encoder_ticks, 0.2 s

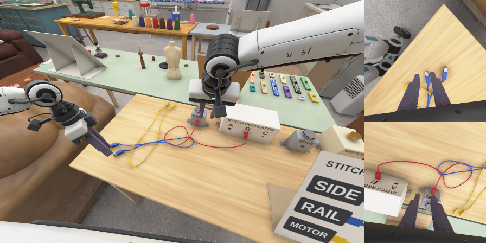R joints 119 16 -116 102 -87 67 -93, 504 -48 1001, 36 -3 -93, 7 100 0, 28. L joints 111 77 -124 113 -77 70 161, 373 326 896, -5 -24 -97, 77 61 -19, 27. Torso joints 379. Base. Head 6 48. Camera 148 8 1347, 66 7 -74, 11 -99 0
3397,2231,730,3207,1053,2810,990,28,3307,2919,634,3333,1169,2841,3875,27,379,0,0,2048,2117,2595

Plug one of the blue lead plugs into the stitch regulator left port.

3396,2231,730,3206,1053,2810,989,28,3291,2913,629,3327,1163,2823,3871,27,379,0,0,2048,2117,2595
